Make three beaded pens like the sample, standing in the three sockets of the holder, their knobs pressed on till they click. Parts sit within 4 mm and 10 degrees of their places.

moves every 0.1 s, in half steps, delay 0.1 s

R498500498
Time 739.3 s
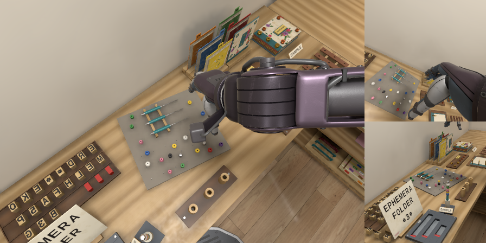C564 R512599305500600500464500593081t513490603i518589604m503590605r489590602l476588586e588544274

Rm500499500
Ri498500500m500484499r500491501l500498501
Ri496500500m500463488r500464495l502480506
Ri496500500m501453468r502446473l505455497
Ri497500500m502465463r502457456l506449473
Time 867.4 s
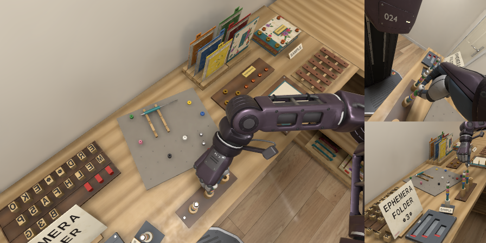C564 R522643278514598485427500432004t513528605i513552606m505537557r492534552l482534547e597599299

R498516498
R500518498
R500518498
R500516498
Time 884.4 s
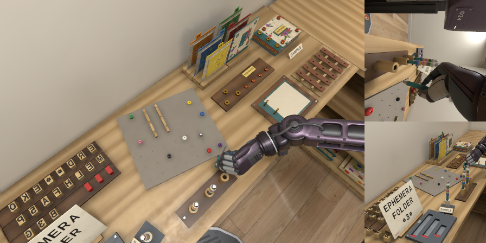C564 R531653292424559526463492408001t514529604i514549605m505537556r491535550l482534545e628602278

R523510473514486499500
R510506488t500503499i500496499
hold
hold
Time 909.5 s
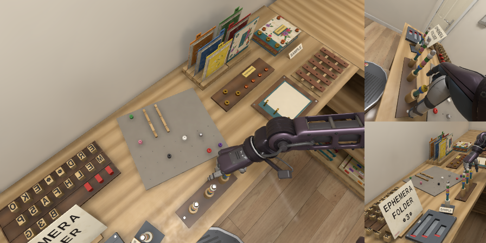C564 R533660289499600491403497478049t512496604i512578606m505537562r492533555l482533550e615593289

R419500556496508499500t500512500i500490500
R393506557496514499500t500513500i500489500
R382510553496518499500t500506500i500494500
R379514547496522499500t500506499i500496499m500500499r500500499l500500499
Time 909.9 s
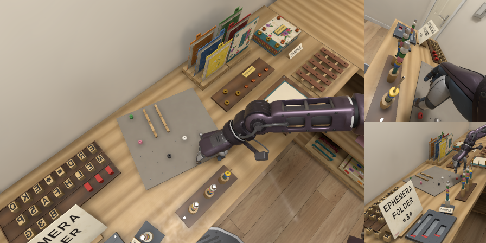C564 R516661301500599488401498484025t513513605i512564606m505537562r492533555l482533550e596593299

R380518545494524499500t500503500i500495500m500500501r500500501l500499500
R380520543494524499500t500503500i500496500l500499500
R380522543494524499500t500503500m500500501l500500501
R380528543496522499500t500501500i500498500l500501500
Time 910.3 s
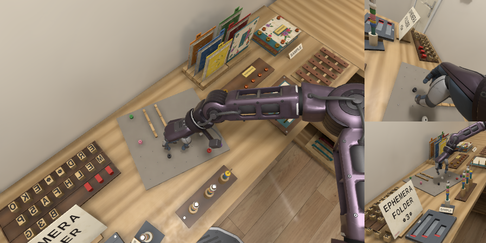C564 R493664310499598482400499500019t513517604i513559605m505537563r492533556l482532550e572597303

R385536540496518499500t500504500i500495499m500500498r500501498l500501499
R408540532498514498500t500500501i500499500m500500499r499500500l500500499
R439542520500510500500t500504499i500496499m500500499r500500499
R471530510t500501500i500502500m500500501r500500501l500500501
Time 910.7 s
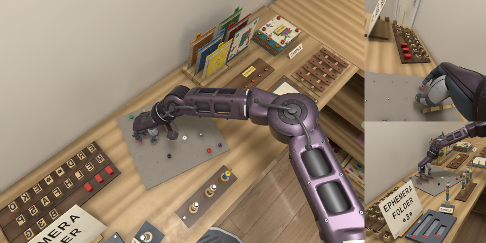C564 R472672318498598479401501511016t513519605i513557605m505537561r492534555l482533550e552607301

R490514502
R498502500
R500500498500500500500
hold
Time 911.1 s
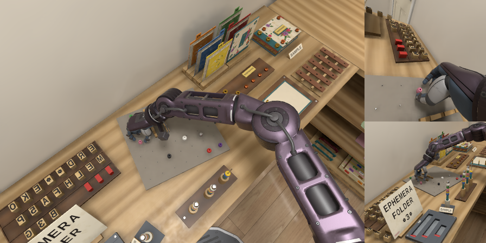C564 R470674319497598480401500512015t513520604i513558605m505537562r492534556l482533550e550609300

hold
R498518498
R497534496
R497530496
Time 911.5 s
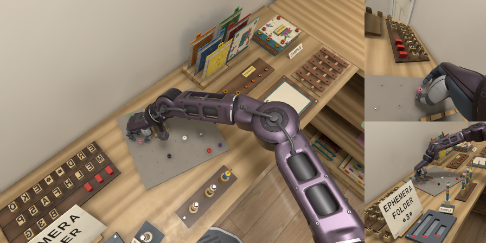C564 R469677318497598479401500512015t513520604i513558605m505537562r492534556l482533550e549612300

hold
hold
hold
hold
Rt500506500i500495500
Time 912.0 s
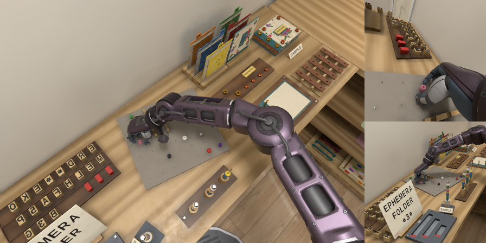C564 R469679318497598479401500512015t513520604i513558605m505537562r492534556l482533550e549613300

Rt500504500i500496500
Rt500505499m500500498r500500498l501500498
Rt500504500i500496500m499500500r500500499l501500500
hold
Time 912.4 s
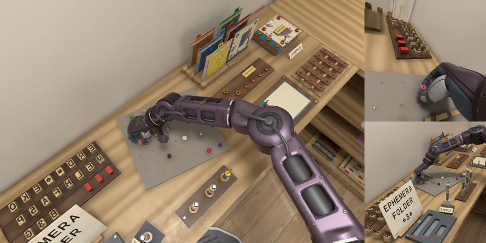C564 R469679318497598479401500512007t513526604i513554605m505537561r492534555l482533549e549613300

Rt500503500i500496500m500500501r500500501
Rt500504500i501496500
Rt500502499i500498499
R500496498t500504499i500496499m500500498r500500498l500500498
R503478495t500505499i500495499m500500497
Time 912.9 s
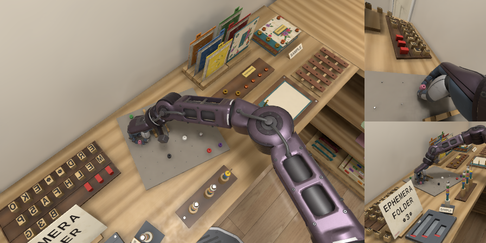C564 R469679318497598479401500512004t513527604i513551605m505537562r492534556l483533550e549612300

R513456493i501495499r500500497l500500498
R542438484500492500500m500500497l500500498
R568430473500482500500r500500498
R589430465500474500500
